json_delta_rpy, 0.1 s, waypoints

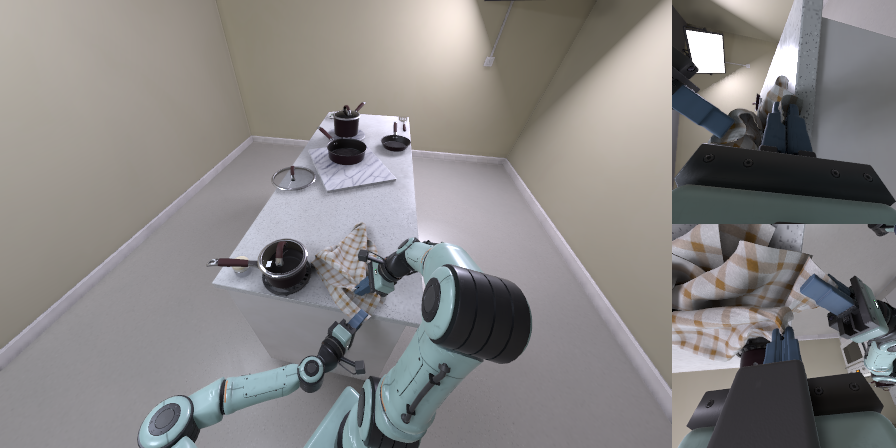R 193 -379 993, 42 32 -85, -64 77 -2, 3. L 155 -349 917, 0 -99 -16, -1 16 -99, 6. Camera 10 -61 1623, 48 -54 -69, -75 -67 0

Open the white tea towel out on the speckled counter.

{"right": {"position": {"x": 0.5, "y": 0.1, "z": 0.2}, "rotation": {"roll": -0.2, "pitch": -0.2, "yaw": -0.2}, "grip": 0.06}, "left": {"position": {"x": 0.2, "y": 0.2, "z": 3.4}, "rotation": {"roll": -0.1, "pitch": 0.2, "yaw": -0.9}, "grip": 0.21}}
